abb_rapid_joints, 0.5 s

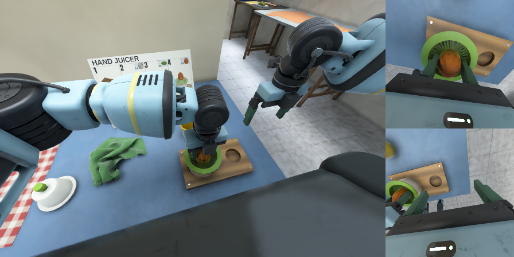R joints 128 68 -89 125 -80 97 -122, 401 -311 196, 0 0 -100, -1 -100 0, 110. L joints 121 -4 -97 96 93 -82 100, 373 -104 105, 0 0 -100, 2 -100 0, 51. Torso joints 400. Base. Head -15 52. Camera 188 -19 498, 60 -16 -79, -26 -97 0
T_ROB_R: MoveAbsJ [128.1,68.5,-88.6,125.0,-80.1,97.3,-122.4], vmax, fine, tool0;
T_ROB_R: g_MoveTo 110.0;
T_ROB_L: MoveAbsJ [121.3,-3.6,-96.8,96.4,93.3,-82.5,100.4], vmax, fine, tool0;
T_ROB_L: g_MoveTo 50.8;
Set_torso [400.3];
Set_base [0.0,0.0,0.0];
Set_head [-14.9,52.0];

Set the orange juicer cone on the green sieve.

T_ROB_L: MoveAbsJ [121.4,-3.4,-96.8,96.8,93.1,-82.3,100.7], vmax, fine, tool0;
T_ROB_L: g_MoveTo 63.8;
Set_head [-14.8,52.0];
